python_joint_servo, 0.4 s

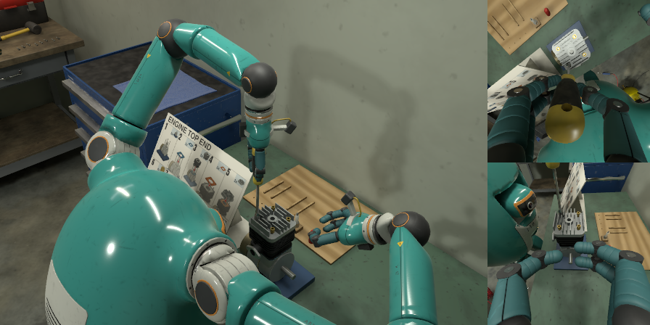R joints 3 97 26 122 -28 68 -156, 320 -217 287, -7 83 -56, 100 7 -1, 16, tips 0 -17 129, 12 16 130, -12 16 131. L joints 152 41 -82 104 -44 86 -33, 282 -51 372, 1 0 -100, -59 -81 0, 18, tips 0 17 145, 12 -19 146, -12 -17 146. Torso joints 445. Base. Camera -285 -659 1017, 52 61 -60, 76 -65 0
right.servo_j([0.045, 1.701, 0.453, 2.129, -0.493, 1.188, -2.717])
right.gripper.move(0.016)
right.move_thumb(0.000, -0.017, 0.129)
right.move_index(0.012, 0.016, 0.130)
right.move_middle(-0.012, 0.016, 0.131)
left.servo_j([2.645, 0.711, -1.431, 1.807, -0.773, 1.501, -0.572])
left.gripper.move(0.018)
left.move_thumb(0.000, 0.017, 0.145)
left.move_index(0.012, -0.019, 0.146)
left.move_middle(-0.012, -0.017, 0.146)
torso.move(0.445)
base.move(0.000, 0.000, 0.000)

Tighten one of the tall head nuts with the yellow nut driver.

right.move_thumb(0.000, -0.018, 0.129)
right.move_middle(-0.012, 0.016, 0.130)
left.servo_j([2.645, 0.712, -1.428, 1.802, -0.771, 1.505, -0.575])
left.gripper.move(0.003)
left.move_thumb(0.000, -0.005, 0.134)
left.move_index(0.012, -0.002, 0.140)
left.move_middle(-0.012, -0.001, 0.139)
